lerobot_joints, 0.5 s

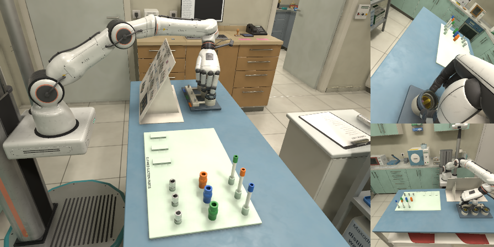R joints -18 53 43 -78 126 72, 745 87 76, 1 0 -100, -17 -98 0, 27, tips 22 34 176, 21 100 178, 9 64 89, -14 61 79, -31 60 72. Torso joints 450. Base. Camera 440 -939 541, 15 84 -52, 99 -16 4
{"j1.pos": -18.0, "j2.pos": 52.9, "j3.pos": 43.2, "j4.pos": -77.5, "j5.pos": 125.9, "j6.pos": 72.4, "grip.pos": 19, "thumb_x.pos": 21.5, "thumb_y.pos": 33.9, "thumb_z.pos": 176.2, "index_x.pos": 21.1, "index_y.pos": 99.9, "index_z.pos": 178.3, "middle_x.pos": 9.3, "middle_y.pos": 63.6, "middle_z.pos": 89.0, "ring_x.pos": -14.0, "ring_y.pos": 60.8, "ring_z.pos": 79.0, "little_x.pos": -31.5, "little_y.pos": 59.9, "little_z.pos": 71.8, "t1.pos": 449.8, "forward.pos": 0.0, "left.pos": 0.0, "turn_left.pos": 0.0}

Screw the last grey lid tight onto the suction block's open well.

{"j1.pos": -17.9, "j2.pos": 53.3, "j3.pos": 42.4, "j4.pos": -77.7, "j5.pos": 126.5, "j6.pos": 71.8, "grip.pos": 21, "thumb_x.pos": 21.6, "thumb_y.pos": 32.7, "thumb_z.pos": 176.2, "index_x.pos": 21.1, "index_y.pos": 100.9, "index_z.pos": 178.2, "middle_x.pos": 9.4, "middle_y.pos": 63.1, "middle_z.pos": 89.2, "ring_x.pos": -14.4, "ring_y.pos": 60.4, "ring_z.pos": 79.3, "little_x.pos": -31.0, "little_y.pos": 59.9, "little_z.pos": 71.8, "t1.pos": 449.6, "forward.pos": 0.0, "left.pos": -0.1, "turn_left.pos": 0.0}
